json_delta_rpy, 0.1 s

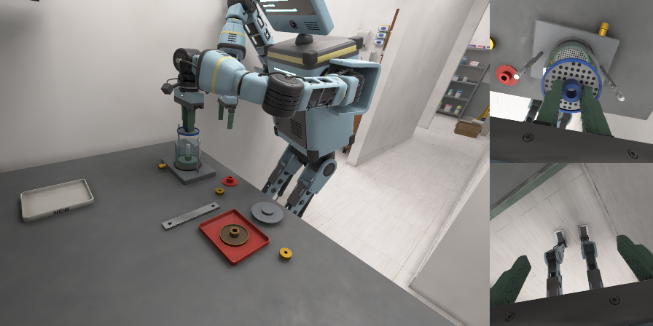R 358 -71 118, 0 0 -100, 0 -100 0, 110. L 563 116 170, 0 1 -100, 30 -95 -1, 24. Base. Camera 737 904 461, -41 -79 -46, -91 40 12

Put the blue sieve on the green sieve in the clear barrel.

{"left": {"position": {"x": 0.3, "y": -0.1, "z": -6.7}, "grip": 0.00}}
